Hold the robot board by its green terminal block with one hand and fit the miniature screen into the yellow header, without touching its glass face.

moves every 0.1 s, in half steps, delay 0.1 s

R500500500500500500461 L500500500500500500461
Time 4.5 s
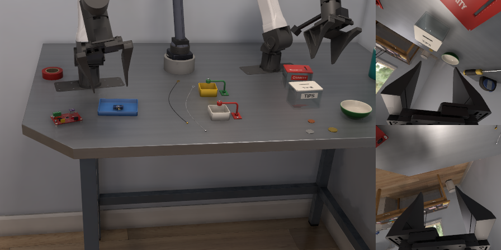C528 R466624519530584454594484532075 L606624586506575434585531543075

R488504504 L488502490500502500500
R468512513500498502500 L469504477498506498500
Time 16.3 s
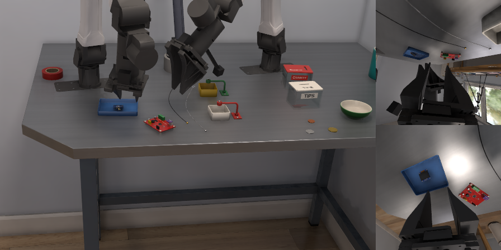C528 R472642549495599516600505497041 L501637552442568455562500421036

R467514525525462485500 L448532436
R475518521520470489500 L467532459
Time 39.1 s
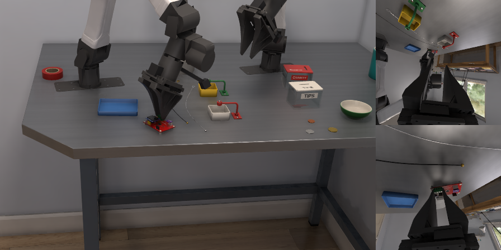C528 R493651539463589474568507427019 L549618574447567448572504431032

R454452496498476500500
R426448497498462500500
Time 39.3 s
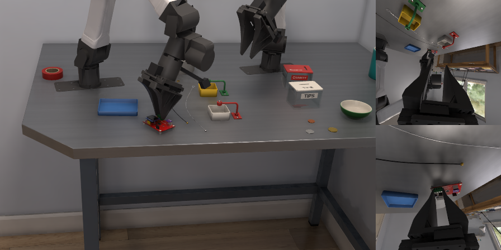C528 R492649539464589473568506427019 L549618574447567448572504431032

R408456495500448502500
R406466491498440502500
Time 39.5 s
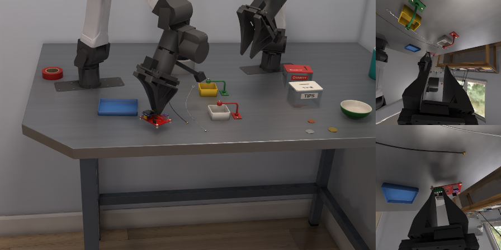C528 R488645539467590471571504430019 L549618574447567449572504431032

R414476489498434502500
R421484485496430500500
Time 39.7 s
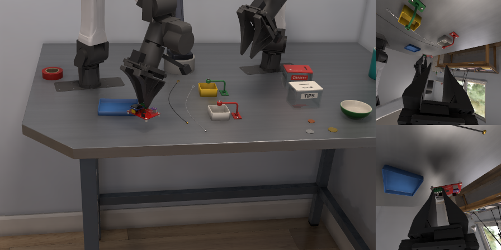C528 R480642539470590468578504438019 L549618574447567449572504431032

R429488485496428500500
R433490484498428498500
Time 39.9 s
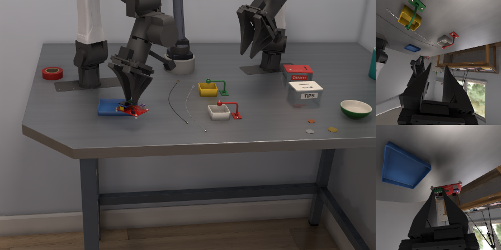C528 R475641539473590465584504445019 L549618574447567449572504431032

R437492484498426498500
R439494484498426496500
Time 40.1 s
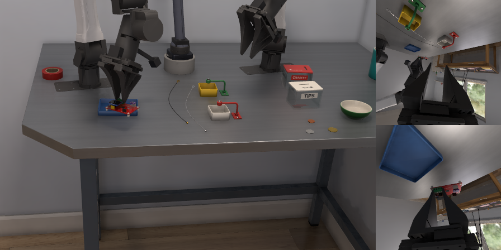C528 R467640538479589460592504460019 L549618574447567449572504431032

R440498488498424496500
R440500488496424496500
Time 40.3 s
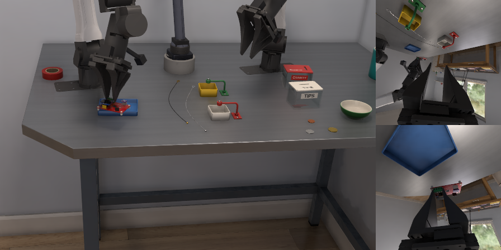C528 R461640538485589458596503472019 L549618574447567449572504431032

R440502490496422496500
R440504488496422496500
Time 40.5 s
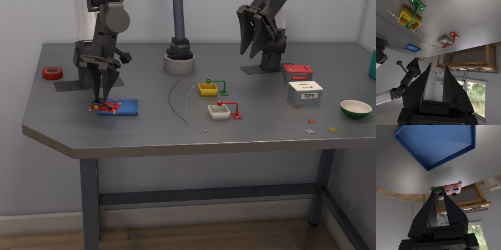C528 R455640537491589456599502485019 L549618574447567449572504431032

R438508488496422494500
R434512488496420494500
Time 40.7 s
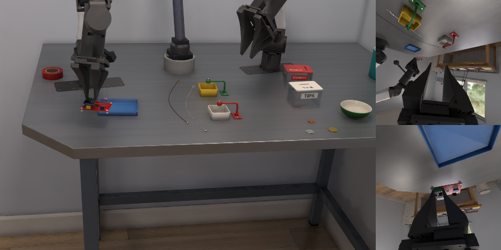C528 R449640537498589455600502498019 L549618574447567449572504431032

R430518489494420494500
R428524489492420494500
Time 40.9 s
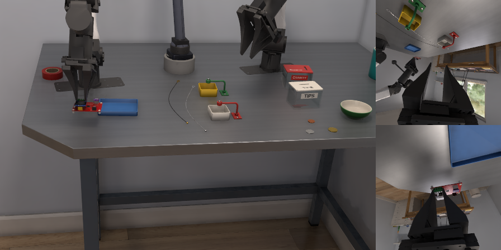C528 R445641537503590455600501508019 L549618574447567449572504431032

R438532488492426494500
R454536488490436496500
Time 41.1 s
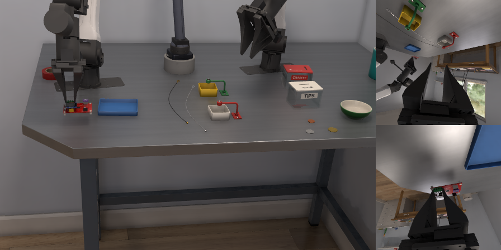C528 R436643537512590457597499525019 L549618574447567449572504431032

R474534487490450496500
R488528486
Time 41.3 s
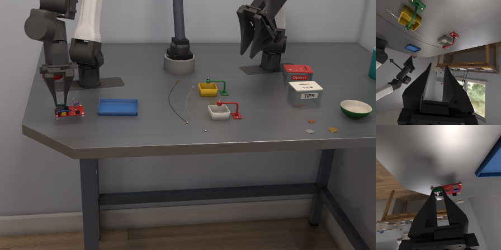C528 R431646537518590459593498537019 L549618574447567449572504431032

R495518486
R499512486
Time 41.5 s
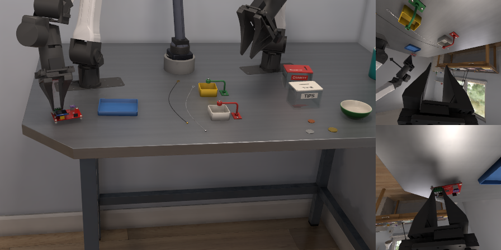C528 R430649537523589461589497546019 L549618574447567449572504431032

hold
hold
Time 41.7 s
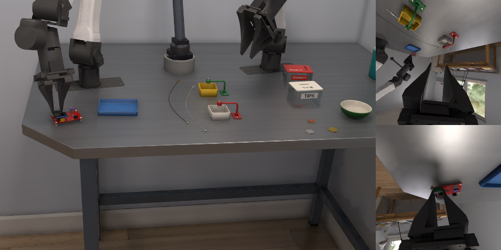C528 R429650536524589460587498549019 L549618574447567449572504431032

hold
hold
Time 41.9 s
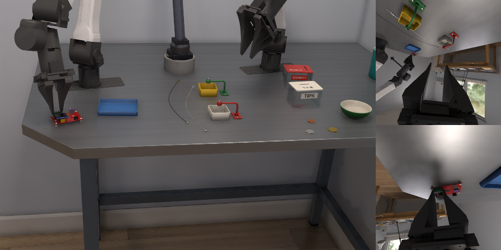C528 R429650536525588460587498550019 L549618574447567449572504431032

R502500496498498500517
hold
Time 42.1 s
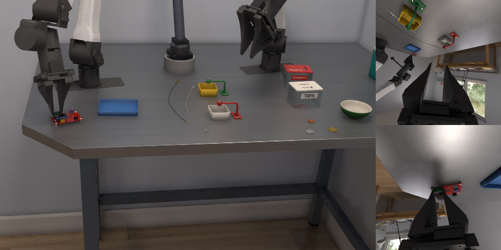C528 R429650536525588460587498550019 L549618574447567449572504431032

hold
R500500496498498500500
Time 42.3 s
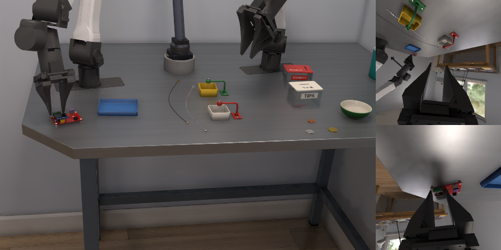C528 R429650536525588460587498550030 L549618574447567449572504431032

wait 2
R500498496
R500484498
R500462500
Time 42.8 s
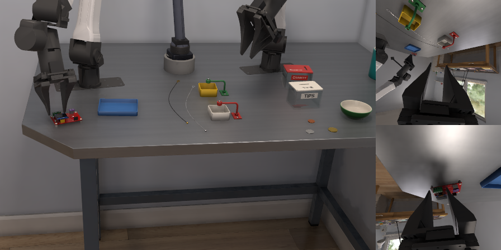C528 R429650536525588460587498550036 L549618574447567449572504431032

R496428506
R495400518
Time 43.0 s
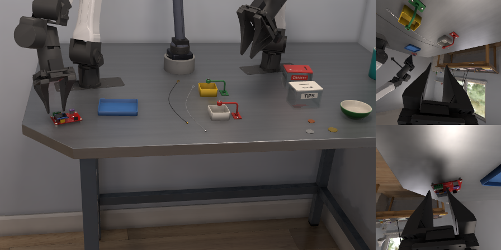C528 R429647534524587458587500550036 L549618574447567449572504431032

R495394530
R499406540
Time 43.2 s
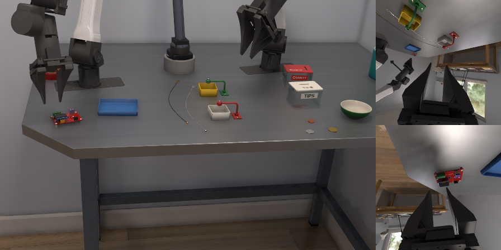C528 R428641533523586455587503549036 L549618574447567449572504431032

R508440542
R511472540
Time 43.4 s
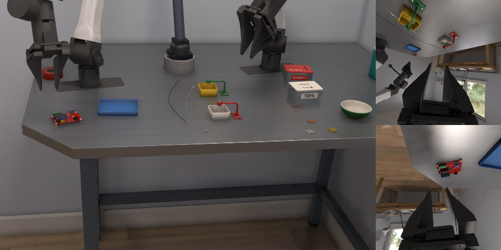C528 R426632534522586454587504549036 L549618574447567449572504431032

hold
hold
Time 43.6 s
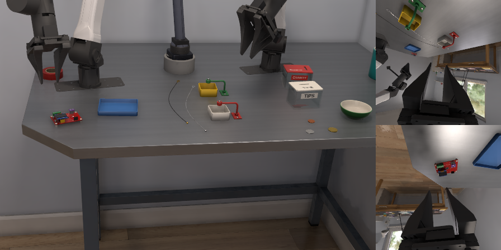C528 R427629537523587457587501550036 L549618574447567449572504431032

hold
hold
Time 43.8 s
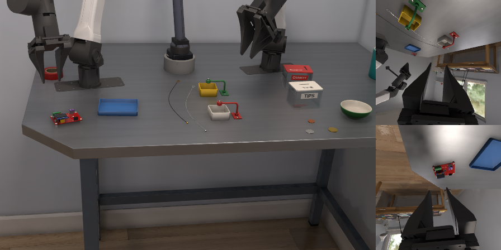C528 R427629538524588459587500550036 L549618574447567449572504431032

hold
hold
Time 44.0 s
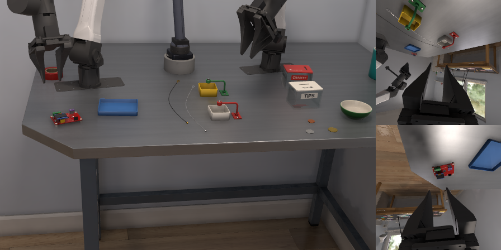C528 R427629538524588459587499550036 L549618574447567449572504431032

hold
hold
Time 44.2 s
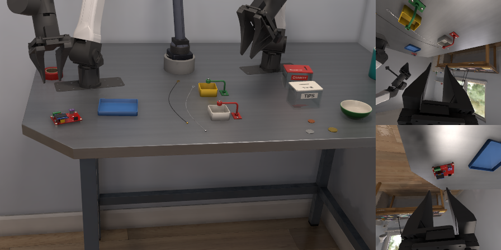C528 R427629538524588459587499550036 L549618574447567449572504431032

hold
hold
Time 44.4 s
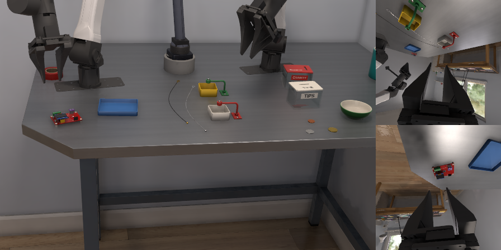C528 R427629538524588459587499550036 L549618574447567449572504431032

hold
